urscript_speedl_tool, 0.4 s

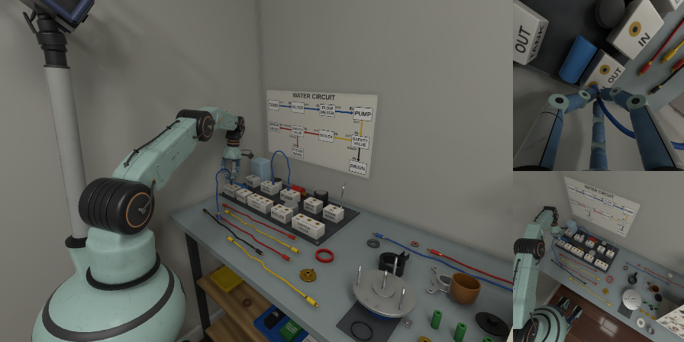R -149 500 1177, -14 98 -15, -66 -21 -72, 9, tips 0 -12 147, 11 6 147, -11 7 147. Base. Camera 590, -2 38 93, 100 5 0

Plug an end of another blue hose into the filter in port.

speedl(in_tool([0.000, 0.000, 0.000, 0.00, 0.00, 0.00]), a=5)
rq_move(255)
set_thumb([0.000, 0.013, -0.007])
set_index([-0.019, -0.010, -0.011])
set_middle([0.017, -0.009, -0.009])
set_base([0.000, 0.000, 0.000])
